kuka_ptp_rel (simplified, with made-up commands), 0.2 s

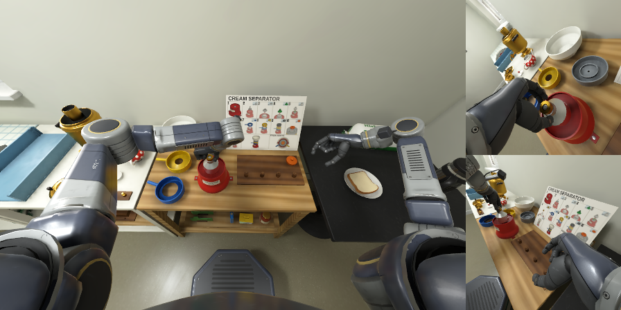R joints 69 59 -59 67 98 -93 -27, 471 -343 233, -30 49 -82, 85 52 0, 32, tips 15 14 124, 15 79 125, 6 44 74, -10 40 66, -21 39 60. L joints 12 81 -97 83 56 -108 134, 506 98 187, 0 0 -100, -42 -91 0, 36, tips 15 -21 125, 23 -72 125, 7 -73 125, -10 -40 66, -21 -39 60. Torso joints 599. Base. Head 0 52. Camera 109 -2 713, 61 0 -79, 0 -100 0

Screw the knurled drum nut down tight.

R: PTP_REL {A1 0.04, A2 -0.11, A3 -0.05, A4 0.10, A5 -0.08, A6 0.07, A7 -0.01}
R: GRIP(32.1)
L: PTP_REL {A1 -4.84, A2 3.73, A3 -3.94, A4 -10.01, A5 13.55, A6 -1.09, A7 13.87}
L: GRIP(36.7)
SET_torso({t1 1.0})
